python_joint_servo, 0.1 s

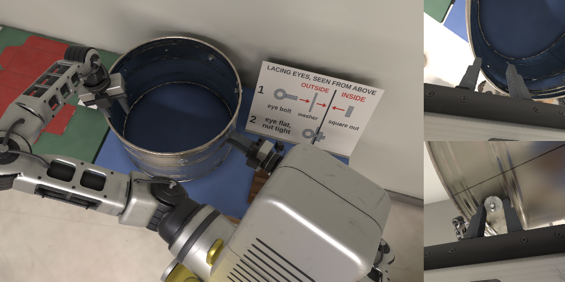R joints 56 3 -94 74 5 23 -28, 362 257 204, -8 100 1, -18 -1 -98, 30. L joints 45 135 -62 109 -55 76 27, 175 536 318, 3 -14 -99, 77 -62 11, 44. Torso joints 475. Base. Camera -7 46 1117, 32 25 -91, 64 -77 1
right.servo_j([0.983, 0.045, -1.646, 1.286, 0.087, 0.403, -0.492])
right.gripper.move(0.030)
left.servo_j([0.781, 2.357, -1.088, 1.911, -0.956, 1.319, 0.471])
left.gripper.move(0.044)
torso.move(0.475)
base.move(0.000, 0.000, 0.000)

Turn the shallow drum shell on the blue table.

right.servo_j([0.961, 0.046, -1.617, 1.294, 0.014, 0.386, -0.622])
left.servo_j([0.749, 2.417, -1.152, 1.944, -1.042, 1.213, 0.686])
